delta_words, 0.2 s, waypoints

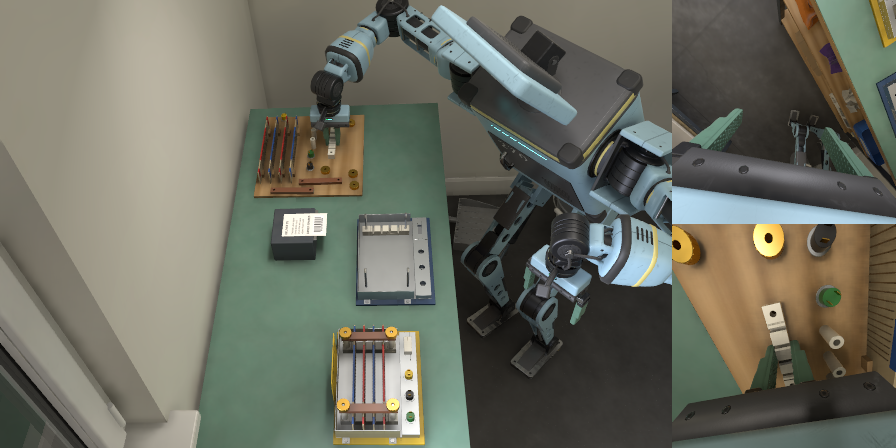R -111 1419 1544, 0 100 1, -100 0 7, 19. L 365 1244 828, 0 100 0, -65 0 76, 110. Base. Camera 1445, -5 76 65, 100 7 0

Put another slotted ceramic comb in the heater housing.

R up 26 near 1 tipaway 0 close 19 B500500500
